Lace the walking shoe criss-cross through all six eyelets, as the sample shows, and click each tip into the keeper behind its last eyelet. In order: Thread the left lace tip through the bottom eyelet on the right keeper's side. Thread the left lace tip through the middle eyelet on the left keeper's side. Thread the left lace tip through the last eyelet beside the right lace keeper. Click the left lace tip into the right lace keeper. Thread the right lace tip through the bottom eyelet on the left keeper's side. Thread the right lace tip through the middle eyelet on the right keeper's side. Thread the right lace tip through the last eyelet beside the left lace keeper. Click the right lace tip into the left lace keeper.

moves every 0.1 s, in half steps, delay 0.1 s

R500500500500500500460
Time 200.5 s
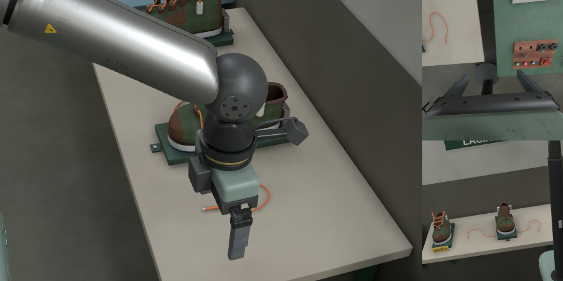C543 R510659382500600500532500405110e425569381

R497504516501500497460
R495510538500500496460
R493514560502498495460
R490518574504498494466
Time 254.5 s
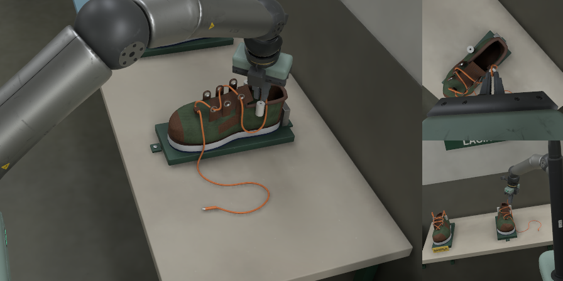C543 R536695499510596526593500462005e471610422

hold
hold
hold
hold
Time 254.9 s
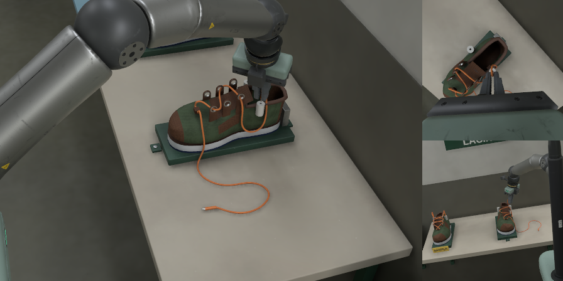C543 R536695499510596526593500462005e471610422

hold
hold
hold
hold
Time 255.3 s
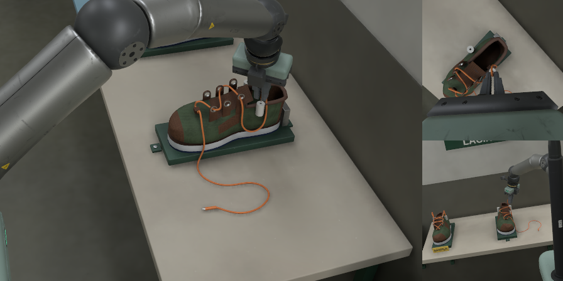C543 R536695499510596526593500462005e471610422

hold
hold
hold
R500504500
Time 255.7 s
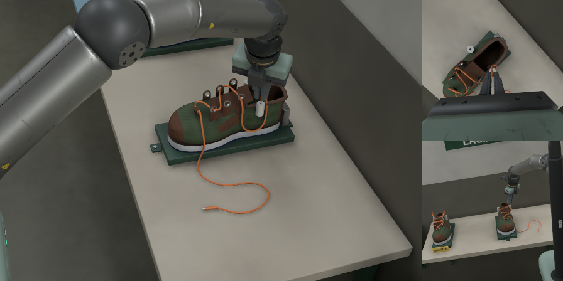C543 R536695499510596526593500462005e471610422

R500508500
R501508502
R501506502
R501508502
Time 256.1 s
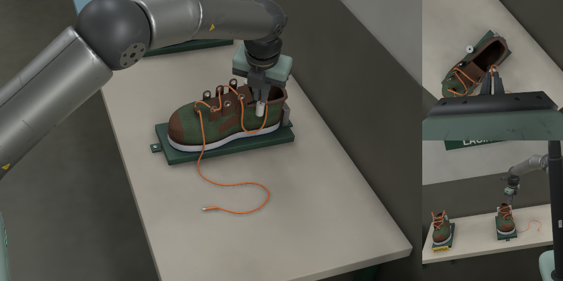C543 R536697499510596526593500462005e471610422

R500508500
R500506500
hold
hold
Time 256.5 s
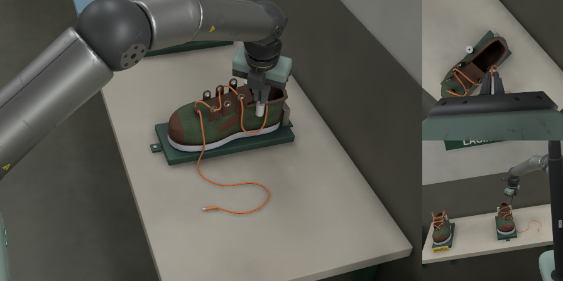C543 R536697499510596526593500462005e472611422

R500506500
R500510500
R500516500
R500522500
R502524499
hold
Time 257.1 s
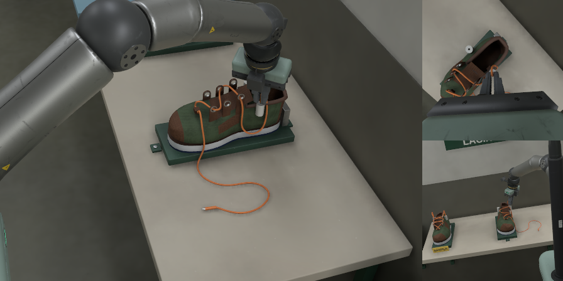C543 R536699499511596526593500462005e472611422

hold
hold
R502506499
R502500499
R502498499
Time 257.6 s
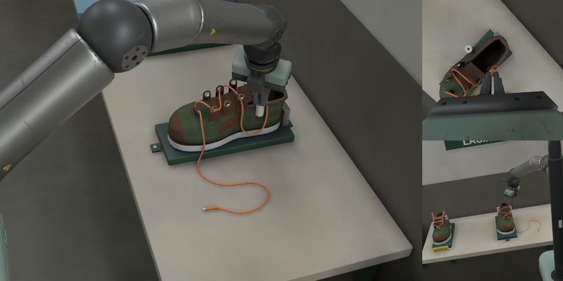C543 R536699499510596526593500462005e472611422

hold
hold
R502500499500502500511
hold
hold
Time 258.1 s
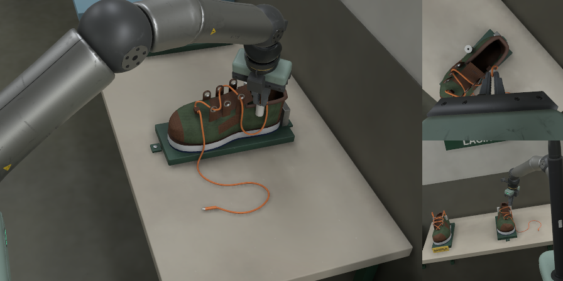C543 R537699499510596526592501462016e472611422

hold
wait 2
R496482495
R493464488500500500503
R490464480498506501500
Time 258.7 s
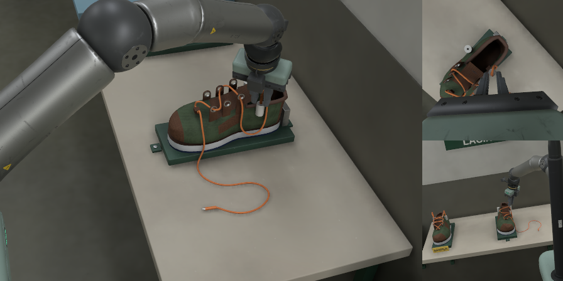C543 R536696498510596526592500462016e471609421

R487480471497514503500
R478500459496526506500
R470516443493540509500
R461530425490558512500
